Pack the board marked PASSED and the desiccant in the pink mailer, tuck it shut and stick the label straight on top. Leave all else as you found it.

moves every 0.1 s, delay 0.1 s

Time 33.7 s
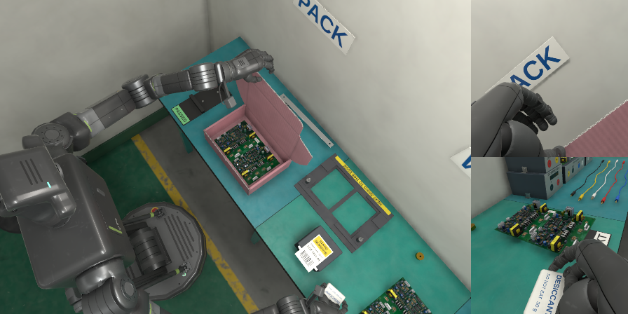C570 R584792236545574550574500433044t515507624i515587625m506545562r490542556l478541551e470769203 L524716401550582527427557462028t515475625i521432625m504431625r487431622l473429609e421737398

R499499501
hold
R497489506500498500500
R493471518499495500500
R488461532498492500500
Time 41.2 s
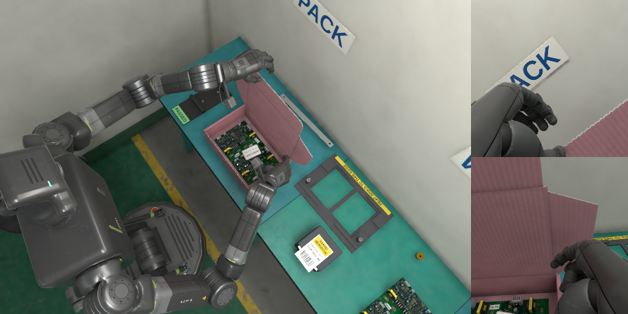C570 R536767344483574565596498528057t515498624i515596625m506544574r490540566l478539559e487765241 L524717400550582527427557462028t515475625i521432625m504431625r487431622l473429609e421738398

R532485473513509503500
R537486483511508503500
R542486493508506502500
R544485502506505501500
R545486507506504502500
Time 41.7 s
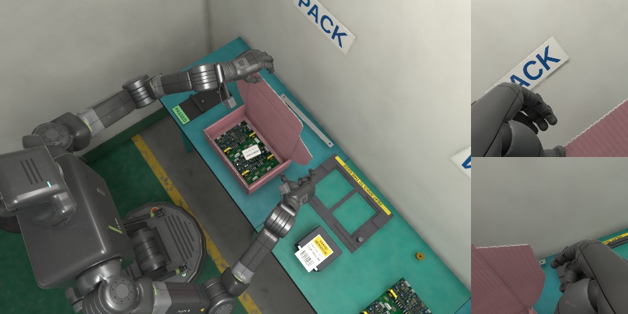C570 R556759332490558581599499512057t515498624i515596625m506544574r490540566l478539559e488764236 L524717400550582527427557462028t515475625i521432625m504431625r487431622l473429609e421738398

R536488507504503501500
R517494504502502500500
hold
hold
R498498499
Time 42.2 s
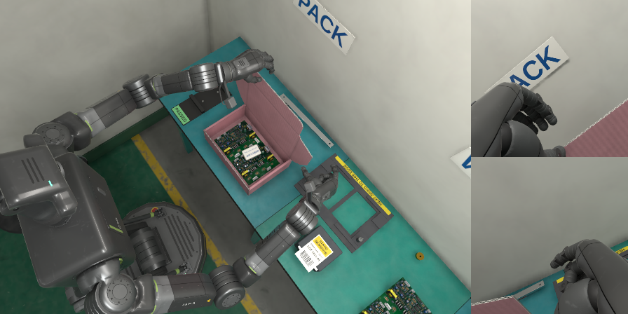C570 R571755335493552585600501508057t515498624i515596625m506544574r490540566l478539559e493757243 L524717400550582527427557462028t515475625i521432625m504431625r487431622l473429609e421738398

hold
L500499500
L500499501
R499499500
L498499500
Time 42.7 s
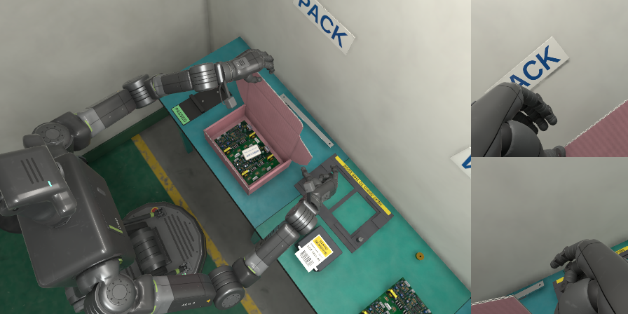C570 R571754334493553585600500508057t515498624i515596625m506544574r490540566l478539559e493757243 L524717401550582527427557462028t515475625i521432625m504431625r487431622l473429609e421738398

hold
hold
hold
Rt500499500i501501500m500500504
Rt500496500i503505500m499501521r500498512l501498505
Rt500493499i504508499m498522541r499508537l501501526
